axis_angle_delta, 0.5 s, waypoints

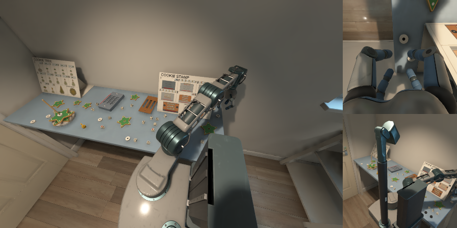R -298 -595 84, 1 1 -100, 71 -71 0, 59, tips 0 -39 157, 39 0 157, 0 39 157, -39 0 157. Base. Head -78 50. Camera -44 87 703, 13 -63 -77, -98 -21 0

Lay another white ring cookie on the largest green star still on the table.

position: 2.0 -2.0 -6.0; rotation: -0.68 0.44 0.58 0.9; gripper: 5.9; thumb: 0.0 0.0 0.0; index: 0.0 0.0 0.0; middle: 0.0 0.0 0.0; ring: -0.1 0.0 0.0
base: 0.0 0.0 0.0
